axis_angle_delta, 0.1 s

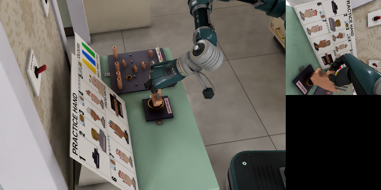R 545 92 163, 22 -53 -82, 94 35 3, 9, tips 15 36 124, 24 58 125, 6 61 125, -10 42 56, -22 41 51. Base. Camera 527 902 905, 6 -72 -69, -100 -3 -6

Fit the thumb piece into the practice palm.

position: 0.0 0.0 -0.4; gripper: 0.0; thumb: 0.2 1.4 -0.5; index: -0.1 -0.7 -0.2; middle: -0.1 -0.7 -0.3; ring: 0.0 0.0 0.0; little: 0.0 0.0 0.0
base: 0.0 0.0 0.0
